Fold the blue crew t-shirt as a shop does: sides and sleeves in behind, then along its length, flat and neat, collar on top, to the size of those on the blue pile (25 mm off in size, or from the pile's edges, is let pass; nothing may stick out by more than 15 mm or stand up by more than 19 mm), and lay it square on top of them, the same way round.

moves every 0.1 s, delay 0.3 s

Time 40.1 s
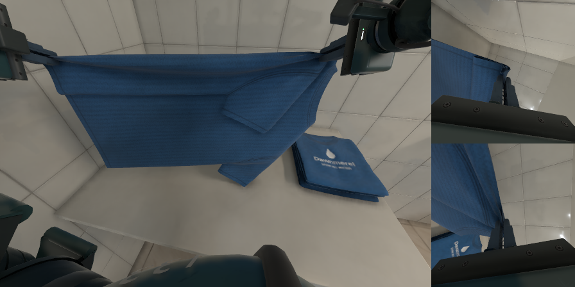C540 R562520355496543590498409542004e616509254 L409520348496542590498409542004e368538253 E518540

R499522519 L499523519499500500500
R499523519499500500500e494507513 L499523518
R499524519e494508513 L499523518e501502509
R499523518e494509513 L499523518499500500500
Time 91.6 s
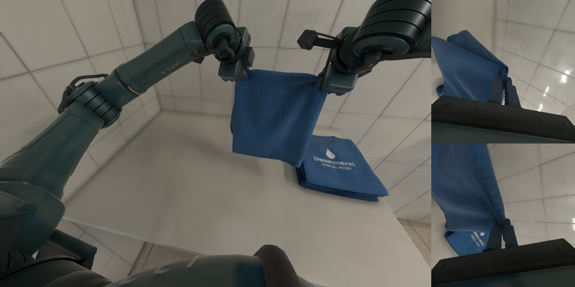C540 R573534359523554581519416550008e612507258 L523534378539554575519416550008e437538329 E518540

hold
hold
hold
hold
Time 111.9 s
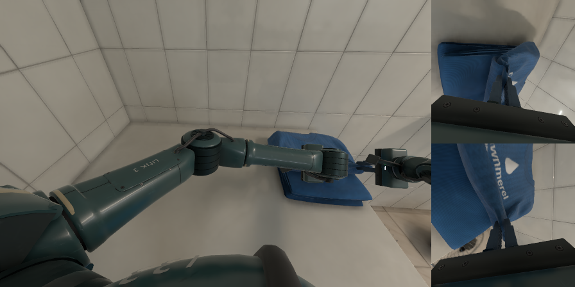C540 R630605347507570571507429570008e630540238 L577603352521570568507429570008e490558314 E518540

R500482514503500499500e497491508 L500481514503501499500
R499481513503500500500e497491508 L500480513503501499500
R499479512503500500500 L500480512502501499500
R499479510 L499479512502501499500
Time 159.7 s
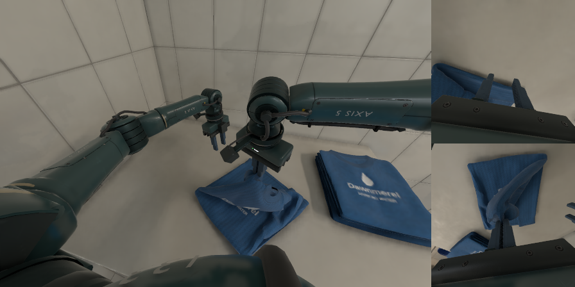C540 R527582319514598513430500572003e588520285 L503611379515599493567495574040e443558328 E518540

R488500504 B500496487
R490499502500498500500 B500496490
R493500502 B500497493
R496500502 B499498496
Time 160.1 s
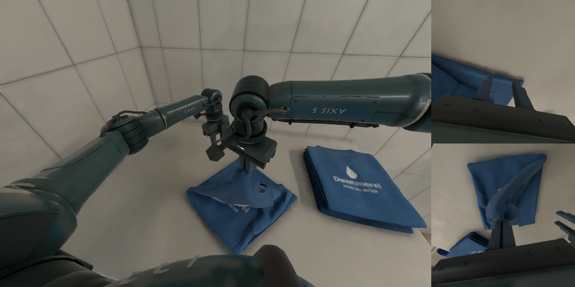C540 R520582321512598514427500568003e582521287 L503611379515599493567495574040e443558328 E518540

hold
hold
hold
hold
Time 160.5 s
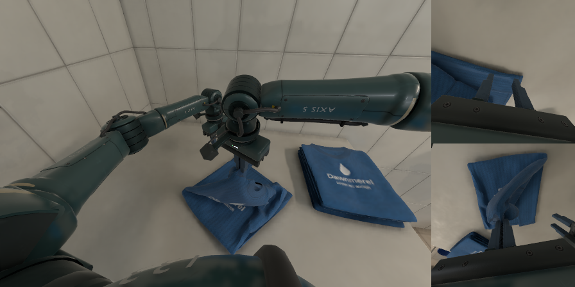C540 R518582322513598514426500567003e580521288 L503611379515599493567495574040e443558328 E518540

hold
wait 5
L502500500501502500510
L504500500501505500500
L506500500501507501500
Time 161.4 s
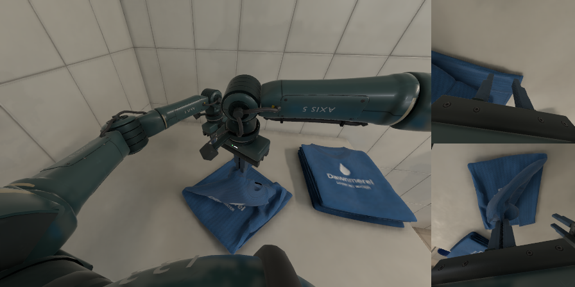C540 R518582322513598514426500567003e580521288 L503611379515599493567495574040e443558328 E518540

L506500500502508501500
L507500500502509500500
L507501501502509500500
L508501501503510501500
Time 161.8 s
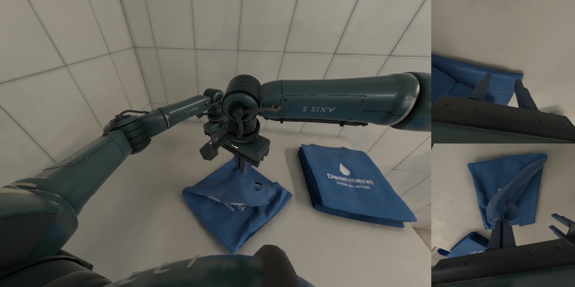C540 R518582322513598514426500567003e580521288 L505611379514599494574494567050e445558328 E518540

L509501500503511501500
L509501500503512501500
L509502501503513501500
L510502501503514500500
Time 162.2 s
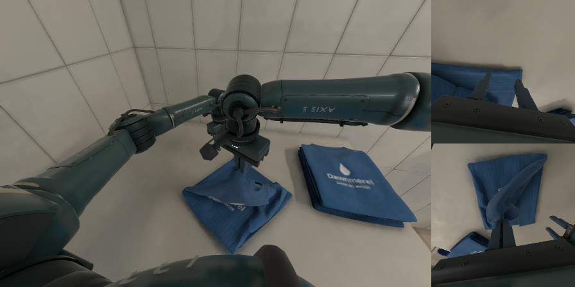C540 R518582322513598514426500567003e580521288 L508611379512599495583492555050e449557328 E518540

L509502501504514500500
L509502501504514501500
L509503501504515501500
L509503501504516501500
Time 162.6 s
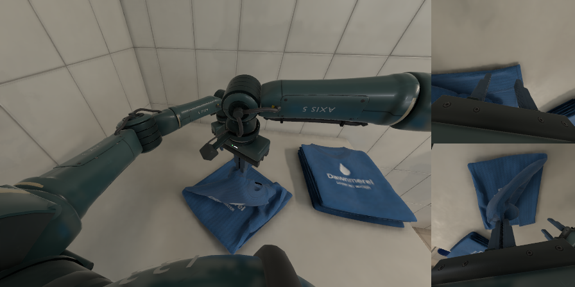C540 R518582322513598514426500567003e580521288 L512612380510599498593491536050e453557328 E518540

L509504501504516501500
L508504501504516501500
L508504500504516501500
L508504501504516501500
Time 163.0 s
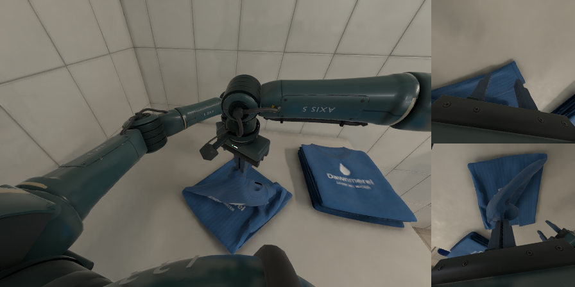C540 R518582322513598514426500567003e580521288 L516613380509600502599491512050e457556328 E518540

L507505501504516501500
L506506501504516501500
L506506501504516501500
L505505501504516501500
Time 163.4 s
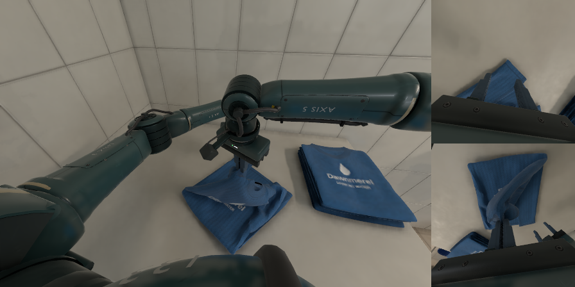C540 R518582322513598514426500567003e580521288 L520615381508600506599493487050e460557327 E518540

L504505501504516501500
L503506501503515501500
L503506502503515501500
L503505502503514501500
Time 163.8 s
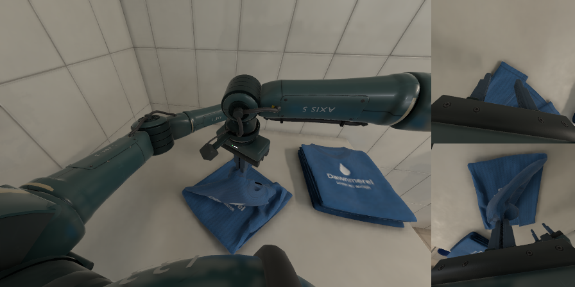C540 R518582322513598514426500567003e580521288 L522618381508599510593496463050e461558327 E518540

L502506501503512500500
L502507500502509499500
L501508500500506499500
L501510500500505499500
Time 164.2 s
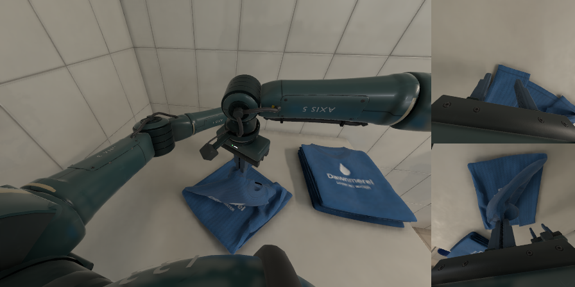C540 R518582322513598514426500567003e580521288 L523620382509599513583500444050e461559327 E518540

L502511500500504499500
L501510501500504499500
L501509501500504499500
L501509500500504500500
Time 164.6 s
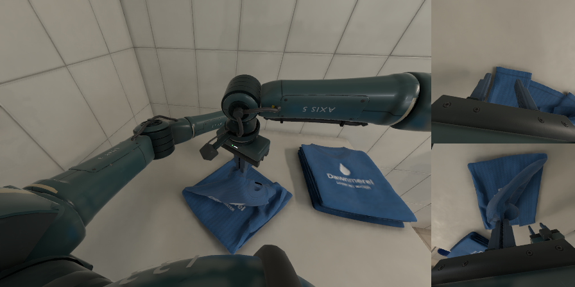C540 R518582322513598514426500567003e580521288 L524625382511599512578499437050e462561326 E518540

L501509499500503500500
L501508499500503499500e501499500
L500506500e501493502
L499502502500501500500e501493501
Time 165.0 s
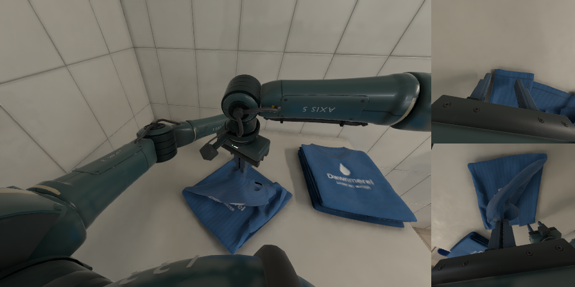C540 R518582322513598514426500567003e580521288 L524628382513599511574498433050e463562325 E518540

hold
hold
hold
hold
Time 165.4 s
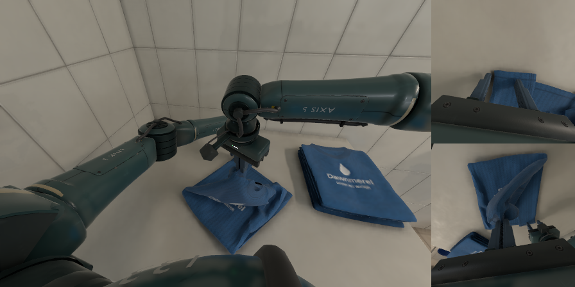C540 R518582322513598514426500567003e580521288 L524630382514598511572498431050e463560326 E518540

hold
L500502499500499500500
L499505499500497500500
L499507499499496500500
L500507500499496499500
L501506500500497499500
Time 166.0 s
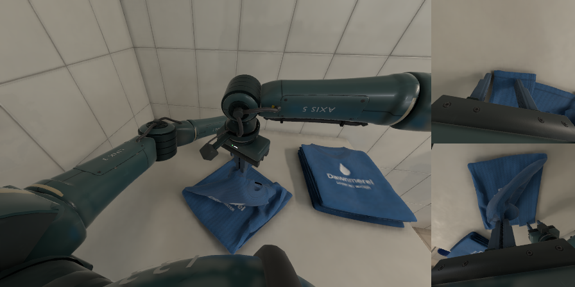C540 R518582322513598514426500567003e580521288 L524631382513598511574497433050e463561325 E518540

L500505500
L500505500
hold
hold
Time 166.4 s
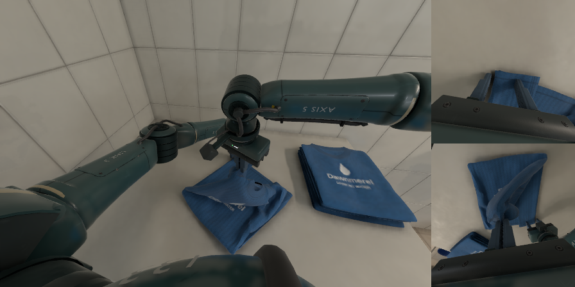C540 R518582322513598514426500567003e580521288 L524633382514598511577496436050e464562325 E518540

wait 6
L500504500500500501495
hold
hold
hold
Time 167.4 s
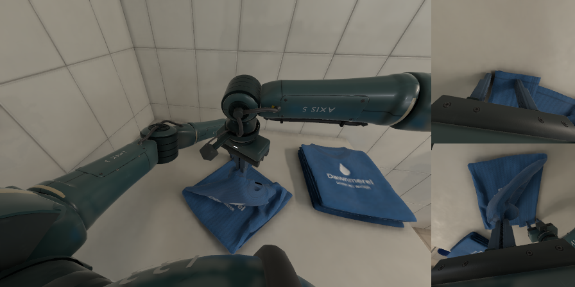C540 R518582322513598514426500567003e580521288 L524633382514598511577496436049e465562325 E518540

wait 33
L499505500
hold
L499504500
hold
hold
hold
hold
hold
hold
hold
hold
hold
hold
L499504500500500500492
hold
hold
L499505501
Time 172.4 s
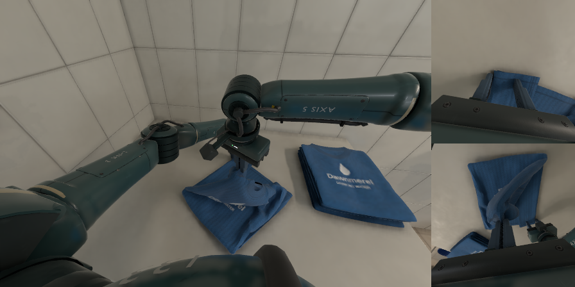C540 R518582322513598514426500567003e580521288 L525633382514598511577496436045e465562325 E518540

L498505501501500501495
hold
hold
hold
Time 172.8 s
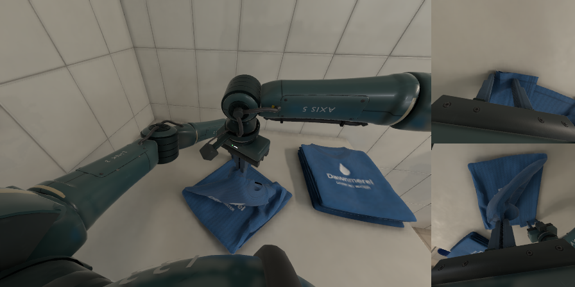C540 R518582322513598514426500567003e580521289 L525633382515598511577495436033e465562325 E518540

L498504500500500501494
hold
L498505501
hold
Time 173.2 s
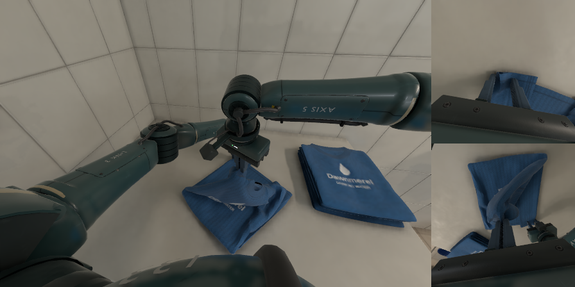C540 R518582322513598514426500567003e580521289 L525633382515598511577496436028e464562325 E518540

L498505500500500501494
hold
hold
L498504500
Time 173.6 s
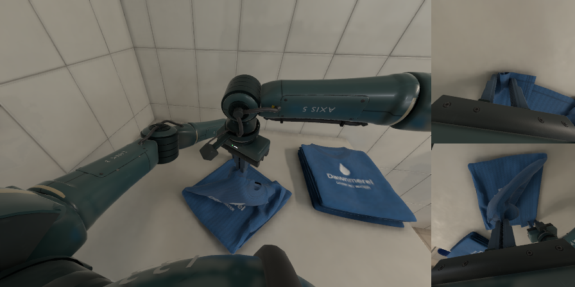C540 R518582322513598514426500567003e580521289 L525633382515598511577496436023e465562325 E518540

L498504500500500501494
L498505501
hold
L498504500
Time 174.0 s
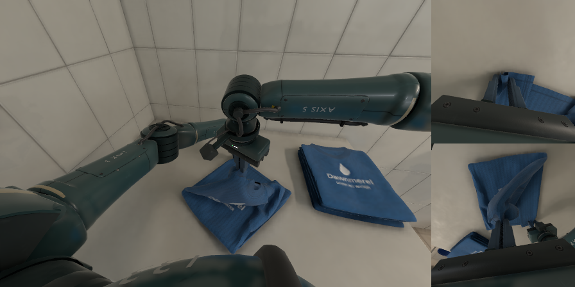C540 R518582322513598514426500567003e580521288 L525633382515598511577496436016e464562325 E518540

L498505500500500501495
hold
L498504500500500501496
hold
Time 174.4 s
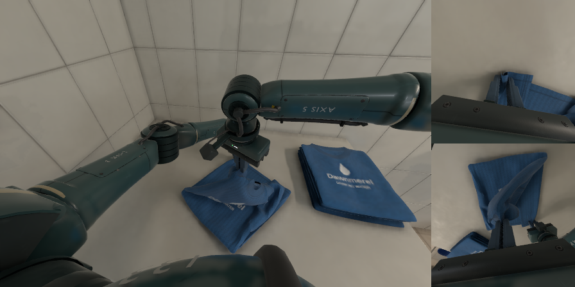C540 R518582322513598514426500567003e580521288 L525633382514598511577496436012e465562325 E518540

L498505501
L498505500
hold
hold
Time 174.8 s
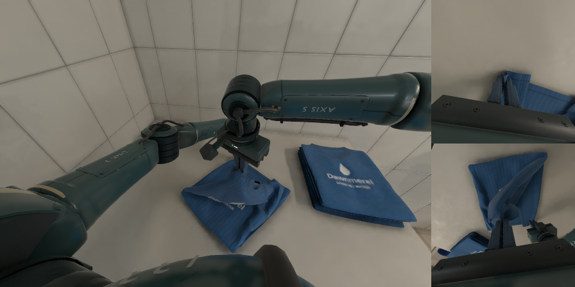C540 R518582322513598514426500567003e580521288 L525633382514598511577496436007e465562325 E518540

hold
hold
hold
hold
hold
L498504500
hold
L498505500
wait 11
L498504500
hold
hold
L499505500
hold
hold
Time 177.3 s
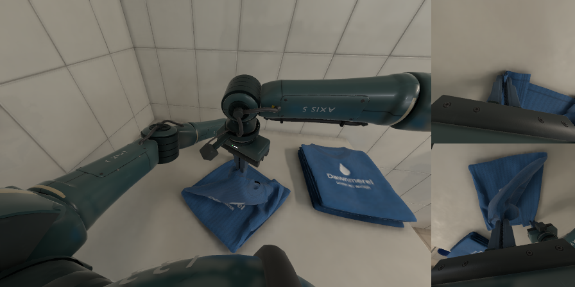C540 R518582322513598514426500567003e580521288 L525633382514598511577496436007e465562325 E518540

L498504500
hold
hold
L499505500
hold
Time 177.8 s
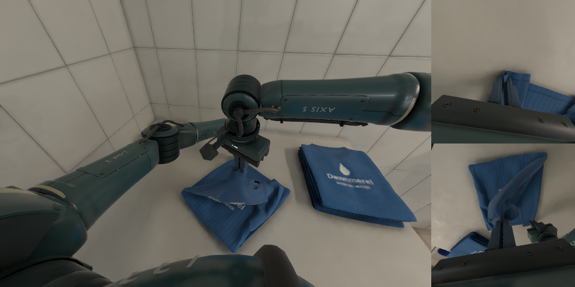C540 R518582322513598514426500567003e580521288 L525633382514598511577496436007e465562325 E518540

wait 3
L498504500
hold
hold
L499505500
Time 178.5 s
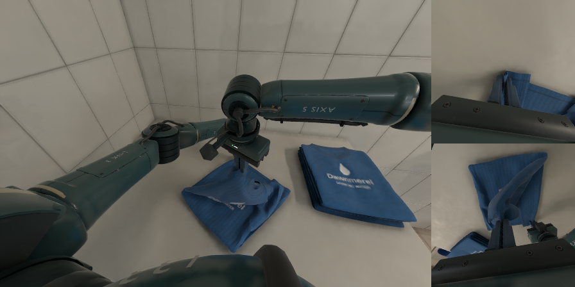C540 R518582322513598514426500567003e580521288 L525633382514598511577496436007e465562325 E518540

hold
hold
hold
hold
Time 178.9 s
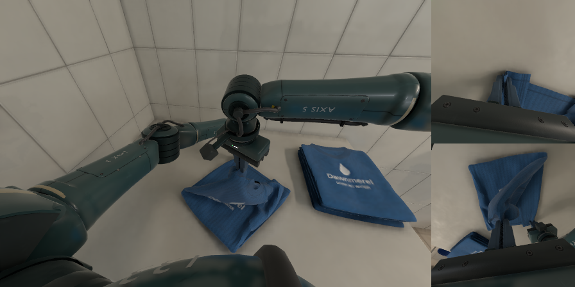C540 R518582322513598514426500567003e580521288 L525633382514598511577496436007e465562325 E518540

L498504500
hold
hold
hold
L499505500
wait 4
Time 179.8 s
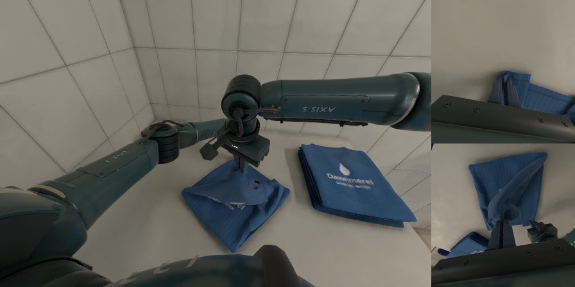C540 R518582322513598514426500567003e580521289 L525633382514598511577496436007e465562325 E518540

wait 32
R501499501 L497501499
R503497501500501500500 L496497498500499501500
R504495500501502500500 L496493498501498501500
R504494500501502500500 L498489498501498500500
R505494500501502500500 L497487498500497500500
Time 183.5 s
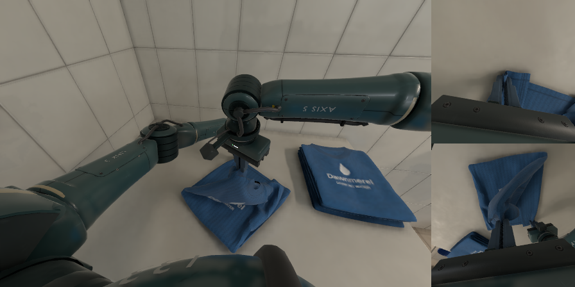C540 R518581322513598514426500568003e581520288 L524632382513599511577496437007e463562325 E518540

R506494501 L497487498500497501500
R506493500501502500500 L495486498501497501500
R507492500501503500500 L495484497501497500500
R507491501501503500500 L494483498500496500500
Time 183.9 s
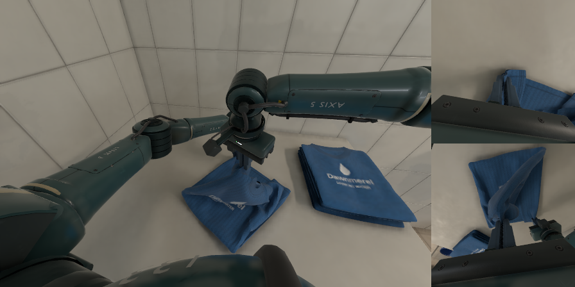C540 R521579322513598515428499570003e583519287 L522627381512599512580498440006e459559327 E518540

R508491501501502500500 L494482497500496501500
R509491501501502499500 L494481497500496501500
R510490501501503499500 L493480496500496501500
R510489502502504500500 L492479496501495501500
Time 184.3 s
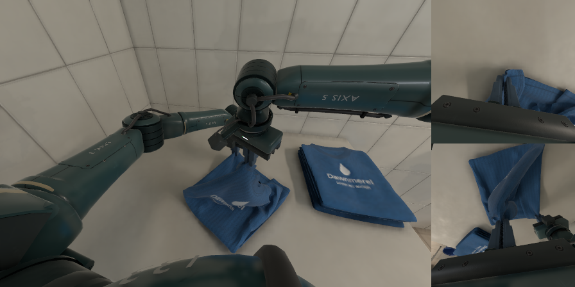C540 R524575322514598517431498572003e585517285 L520620379511598514583499444006e454555328 E518540

R511489502502504500500 L492478496502493500500
R512489502502504500500 L491477496502491499500
R513488503503505501500 L490476496503489498500
R513487504503505501500 L489475496503488498500
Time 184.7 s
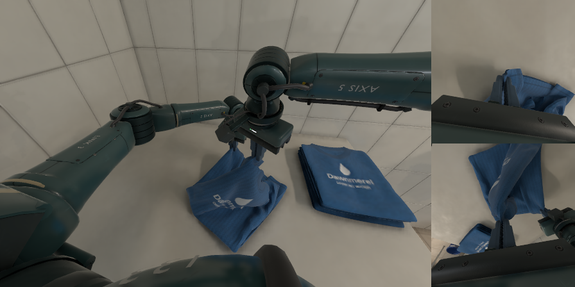C540 R528570323515597518434496575003e588515283 L517611377509598516587500451006e448550330 E518540

R514486504504506501500 L487474495503488498500
R515486504504506500500 L486473495503488498500
R517486505503506500500 L485472494503487498500
R518485506503506501500 L485471494504487499500
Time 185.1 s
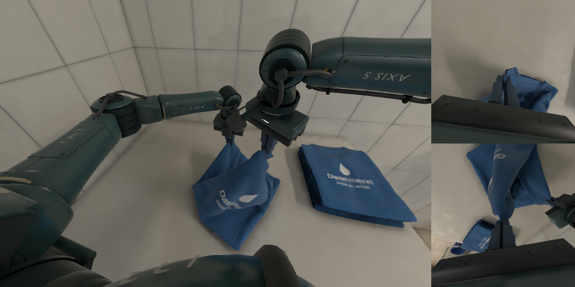C540 R534565324516596522440492580003e592512280 L512600375508597523594500467006e440544330 E518540

R518485505504506501500 L484471495504487499500
R518484505504506501500 L483471495504487498500
R518484505504506501500 L482470495504486498500
R518484506504506501500 L483471496503486498500
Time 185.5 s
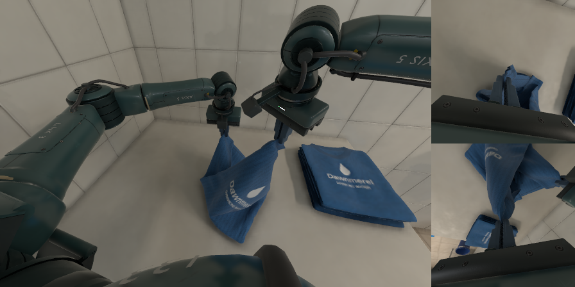C540 R542558326517595525448487584003e597510275 L505587373506595530599498486006e432539329 E518540

R519484506504507500500 L483471497503486498500
R519483505505507500500 L483471498504486497500
R518483504505506501500 L484472498505487496500
R518483504505506502500 L485473499505487495500
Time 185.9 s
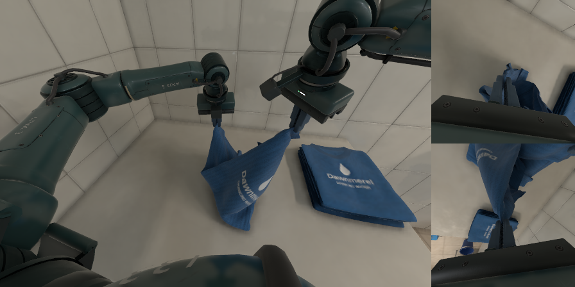C540 R550551329518594529456481588003e601509271 L497574371502593536600495508006e426533327 E518540

R519483505506506502500 L485472500505488495500
R518482505507506502500 L484472501505488494500
R518482504507507501500 L484473501506488494500
R518482504507507501500 L485474501506488494500
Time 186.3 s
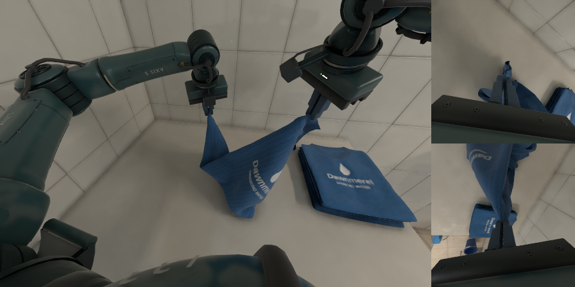C540 R558544331519592535465473590003e605507266 L490562370501590544596486526006e420529324 E518540

R518482504506506502500e507495487 L484474501505487494500
R519482504506506502500 L484474501505487494500
R518483503506506502500 L485474501506488494495
R518483503507506502500 L485475502506489494500
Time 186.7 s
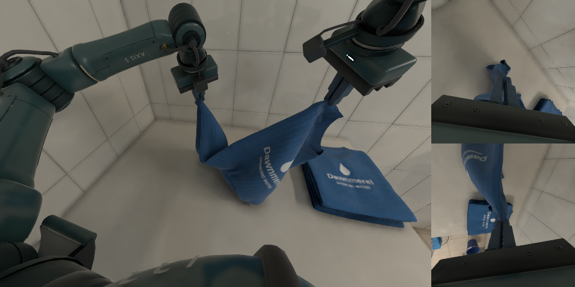C540 R566536333521588542474463589003e609505261 L483550370501586551587474542006e415525322 E518540

R517483504507506501500 L485476502505488494500
R516483503506506501500 L486477502505488494500
R516484503506506502500 L486478503506488494500
R516485502506506502500 L486479503505490493500
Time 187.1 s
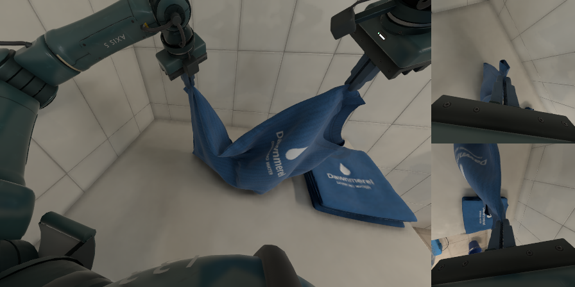C540 R574528334523584549483454587003e611504257 L477539371499581558576463554005e411523319 E518540

R515486502507505502500 L488479503505491493500
R514486502507505502500 L488480503504492493500
R514486502506505503500 L489480503504493493500
R513486502506504503500 L489481503504493493500
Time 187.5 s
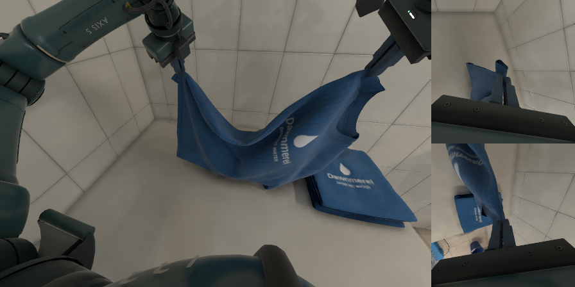C540 R581522335525580554492446584003e614504253 L471529372497577564562451561005e408521317 E518540

R513487502506504502500 L490483503504494493500
R513488502506505502500 L490484502504494493500
R511488502506504502500 L490483502504494493500
R511488501506504502500 L491484503504494493500
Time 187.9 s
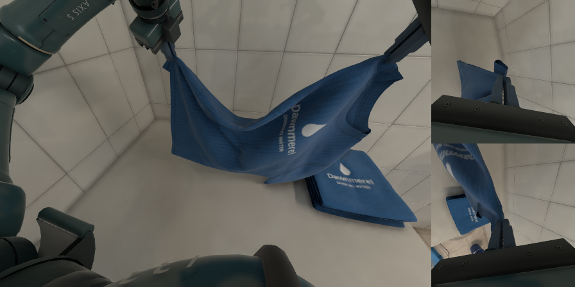C540 R587516336526576560499438579003e615505250 L466521373498573568550442564005e406519315 E518540

R511489501505504502500 L492486503503495494500e495495495
R510490501505504502500 L492486503503495494500
R509491501505503502500 L492487502503495494500
R509491500505503502500 L492488502503495495500
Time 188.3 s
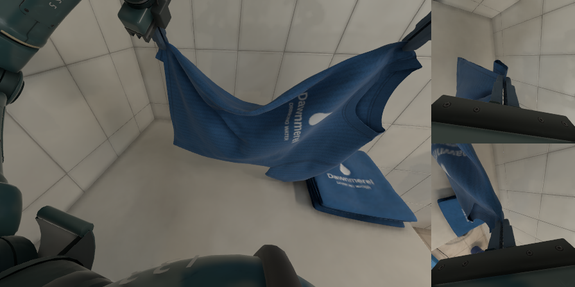C540 R592511337527572564506432573003e617505248 L462515374500570572538434564005e404518313 E518540

R509491500504503502500 L493489502503495495500
R508492501504503501500 L494490502503496495500
R507493501504503501500 L494490502503497496500
R506494500504503501500 L494491502502496496500
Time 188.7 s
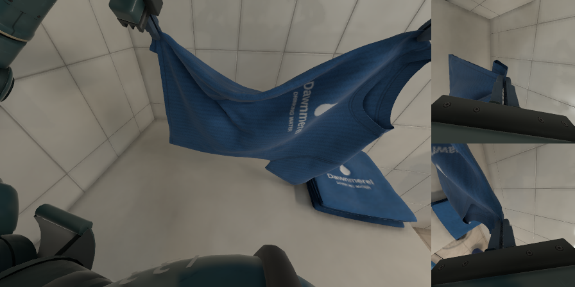C540 R596507337528568567511428568003e618505246 L459509375500566575528428564005e402517312 E518540

R506494500503502501500 L495492502502496496500
R505494500503502501500 L496493502502497497500
R504495500502502501500 L497495501502498498500
R503497500501501501500 L498497500
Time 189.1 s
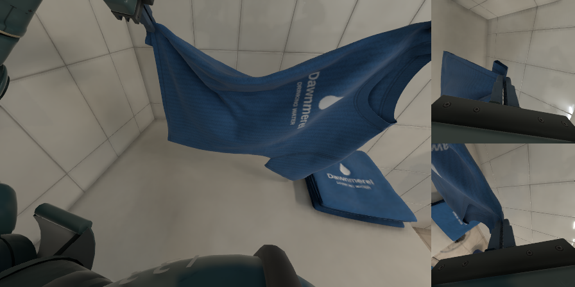C540 R599504337530565570515425564003e618505245 L456505376500564577520425562005e402517312 E518540

R501499500 L499499500500499499500
hold
L500500500500500500500
hold
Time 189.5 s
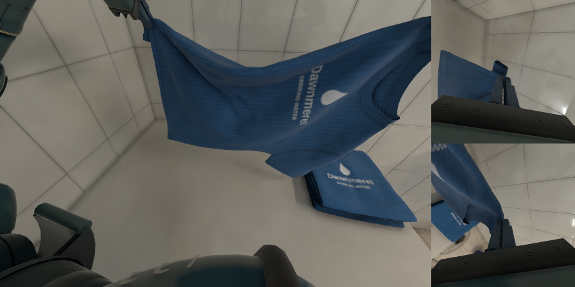C540 R600503337530564570517424562003e619505245 L455504376500563578517423562005e402517311 E518540

hold
hold
hold
hold
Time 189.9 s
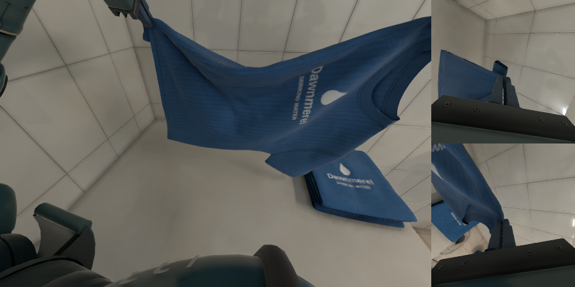C540 R600503337530564570517424562003e619505245 L455504376500563578517423562005e402517311 E518540

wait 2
B499500502
B492498511
B479496526
B466493543
